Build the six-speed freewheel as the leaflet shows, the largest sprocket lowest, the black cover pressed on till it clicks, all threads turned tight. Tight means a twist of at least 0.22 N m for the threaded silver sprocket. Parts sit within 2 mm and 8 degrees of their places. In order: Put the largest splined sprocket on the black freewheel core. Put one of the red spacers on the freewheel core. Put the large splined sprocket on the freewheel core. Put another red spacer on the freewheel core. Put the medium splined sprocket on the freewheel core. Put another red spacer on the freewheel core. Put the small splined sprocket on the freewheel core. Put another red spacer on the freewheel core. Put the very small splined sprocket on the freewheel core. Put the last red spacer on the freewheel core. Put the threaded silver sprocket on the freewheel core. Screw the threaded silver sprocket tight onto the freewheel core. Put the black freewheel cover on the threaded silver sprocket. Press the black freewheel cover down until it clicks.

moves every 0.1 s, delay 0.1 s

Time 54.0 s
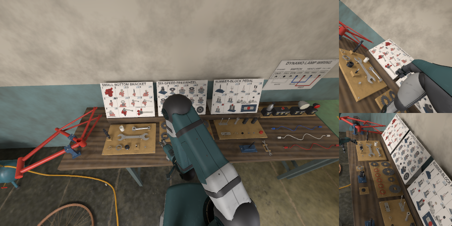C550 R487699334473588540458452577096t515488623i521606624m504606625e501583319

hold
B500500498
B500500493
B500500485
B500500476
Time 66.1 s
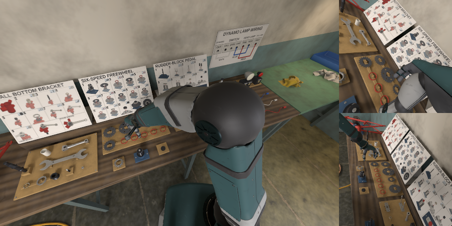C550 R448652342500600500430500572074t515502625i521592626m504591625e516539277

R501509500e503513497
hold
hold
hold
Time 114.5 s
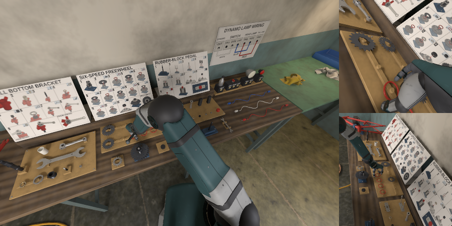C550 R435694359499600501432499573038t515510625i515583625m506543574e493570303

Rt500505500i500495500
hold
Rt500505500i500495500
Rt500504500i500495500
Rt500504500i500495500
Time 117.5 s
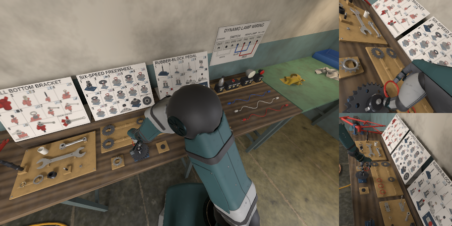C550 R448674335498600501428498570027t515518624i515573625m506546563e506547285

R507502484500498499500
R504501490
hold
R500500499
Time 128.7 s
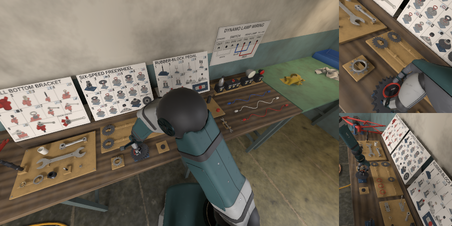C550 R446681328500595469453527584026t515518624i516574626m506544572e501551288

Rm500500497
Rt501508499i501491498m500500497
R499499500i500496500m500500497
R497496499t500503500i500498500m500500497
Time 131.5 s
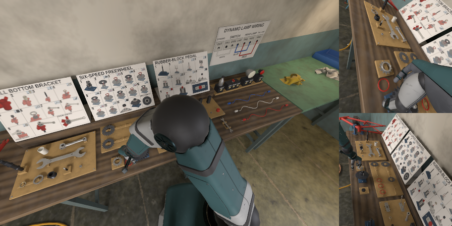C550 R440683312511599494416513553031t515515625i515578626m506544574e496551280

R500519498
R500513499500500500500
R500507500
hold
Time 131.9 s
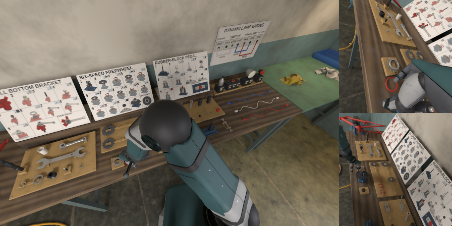C550 R440690311511599493416513553031t515515625i515578626m506544574e492554282

hold
R500505499
R500510499
R501511500
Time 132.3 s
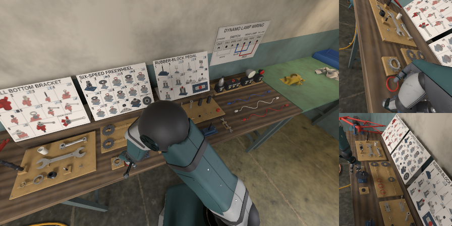C550 R440691311511599493416513553031t515515625i515578626m506544574e491555283

R501509500
R500508500
R500506499
R502503498
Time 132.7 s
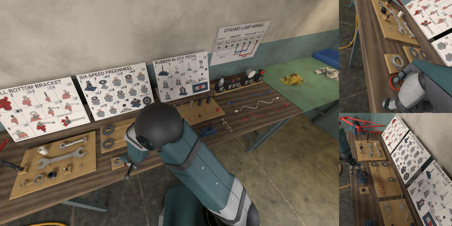C550 R440695311511599493416513553031t515515625i515578626m506544574e489558285

R506503495
R508503494
R509503493
R509503492i501496500
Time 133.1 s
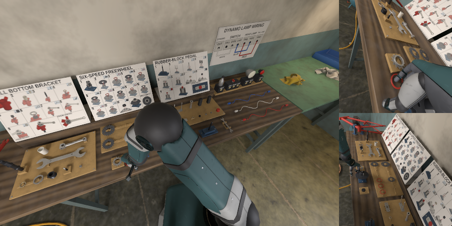C550 R441696310510599494416512553032t515515625i515582626m506544574e489558284

R510503492i501495500
R510503492
R510503493499499498500i501495500
R510503494i501495500
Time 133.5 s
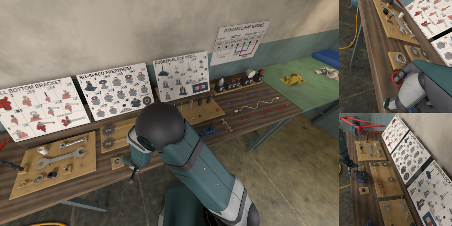C550 R445696307509599494416511553032t515515625i515580626m506544574e490557283

R509503494
R508503495499500499500i500495499
R505502497i500495499
R501500501
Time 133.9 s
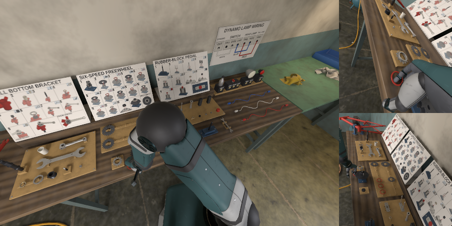C550 R448696305510599494416512553031t515515625i515578625m506544574e491556283

R497497503
R495490505i500501501
R493484506500500500500i500503501
R489482508502500504500
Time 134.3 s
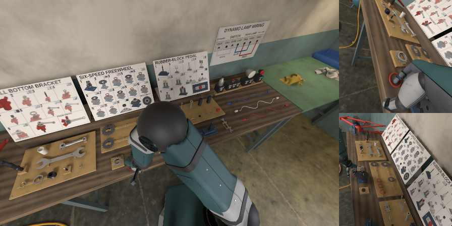C550 R447694306511599493416513553029t515515625i515575625m506544574e492555282

R485484510504500507500i500502500
R486489509505500507500
R490493507504500506500
R495497504502500504500
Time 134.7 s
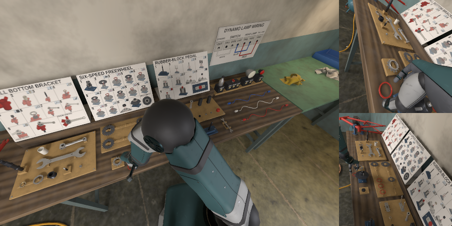C550 R441688310503600498415504553031t515515625i515578625m506544574e494552281

R498499501
hold
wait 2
Rt500497501i500504501
Rt500489501i500513501
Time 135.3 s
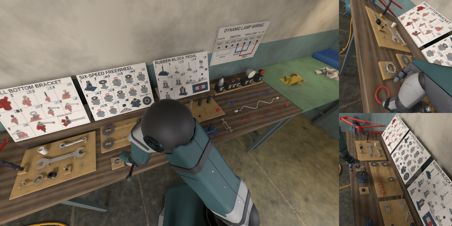C550 R439687311500600500415500553031t515515625i515578625m506544574e494553281

Rt500480500i500520500
Rt500477498i500520498
Rt500483497i500515497
hold
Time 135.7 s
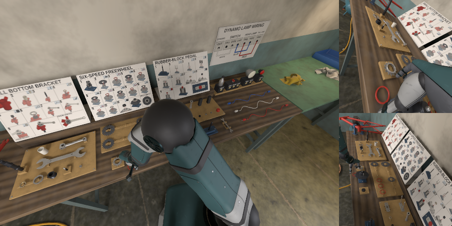C550 R440687311500600500415500553064t515493624i515600625m506544574e494553281

hold
hold
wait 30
Rt500515501i500484500
Rt500517499i500483499
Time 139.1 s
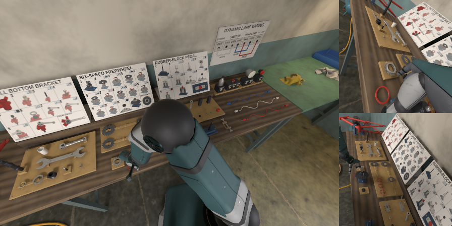C550 R440687311500600500415500553071t515488623i515605624m506544574e494553281

Rt500516496i500485495
Rt500511490i501487483
Rt501511486i501491487
Rt501507497i500498499
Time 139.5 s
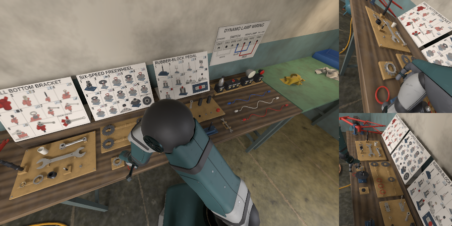C550 R440687311500600500415500553038t515509617i516580614m506544574e494553281

Rt500501497i500499497
Rt499500497i499499498
Rt499503495i500496496m500500499
Rt500501495i500500497m500500501
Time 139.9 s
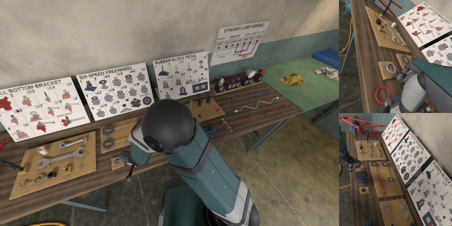C550 R440687311500600500415500553030t515515610i516578610m506544574e494553281

Rt500500501i500499499m500500501
Rt500502501i500497499m500500498
Rt500500498i500501499m499500500
Rm500500501
Rm500500501
Ri500501500
hold
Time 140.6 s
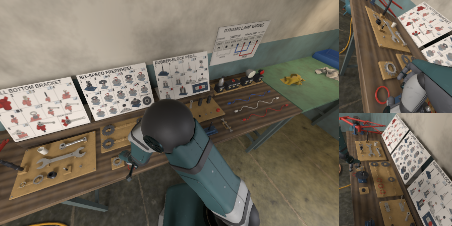C550 R440687311500600500415500553030t516515607i516578607m506544574e494553281

R500504500t500500501i500500501
R500510501
R500517501500500501500
R500522502
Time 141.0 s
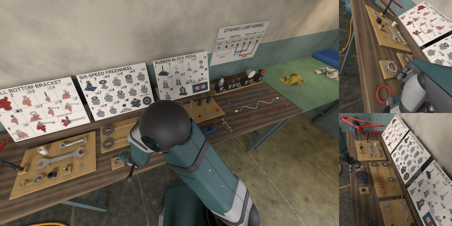C550 R439690311500600500415500553031t515515608i516579608m506544574e493554282

R500522502501500501500
R500518501
R500514500
R500510500
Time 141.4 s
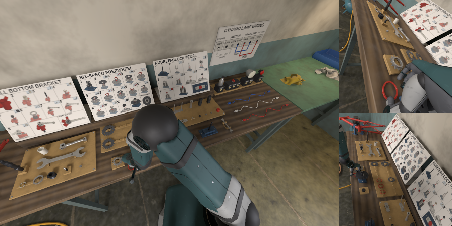C550 R439698312499600501415499553031t515515608i516578608m506544574e487561286

R500507500
hold
hold
hold
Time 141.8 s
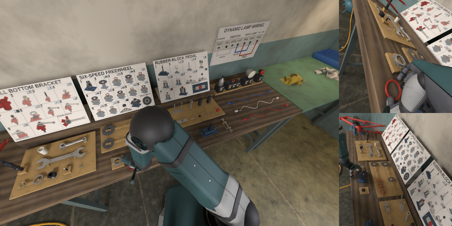C550 R439701312499600501416499553030t515515608i516578608m506544574e485563287

R501500500
hold
hold
R500501500
hold
hold
R500500500
hold
Rt501499499
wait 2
Rt500505499i500495499
hold
Ri501495499
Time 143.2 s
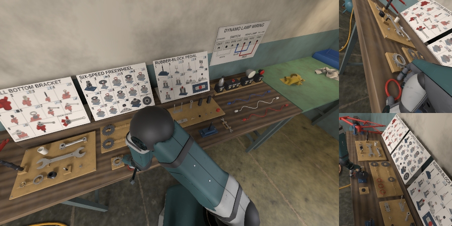C550 R439701312499600501416499553028t516517607i516576608m506544574e485563287

Rt500504500i500495500
Rt500499500i500499500
Rt500501499i500498499m500500499
Rt500503499i501497499m500500497
hold
Ri501496499m500500497
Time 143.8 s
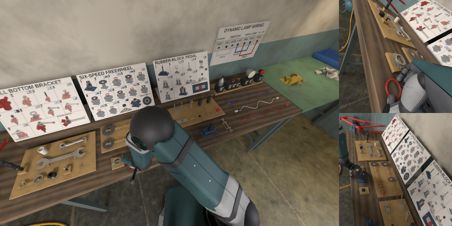C550 R439701312499600501416499553025t516519606i516574607m506544573e485563287

R500501500i500496499m500500497
R500500500t500503499m500500497
Rm500500497
hold
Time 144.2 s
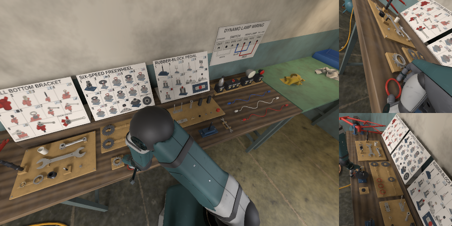C550 R439701312499600501416499553024t516519607i516574608m506544569e485563287

Rm500500497
hold
R500501500
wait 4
R500497500
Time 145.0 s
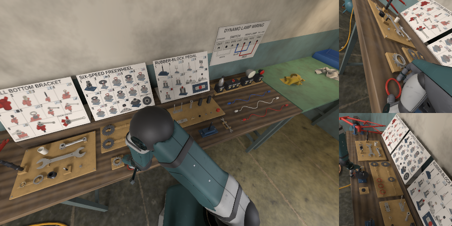C550 R439701312499600501416498553024t516519606i516574608m506544565e485563287

R500494500
R500492500
R500491500
R500490500
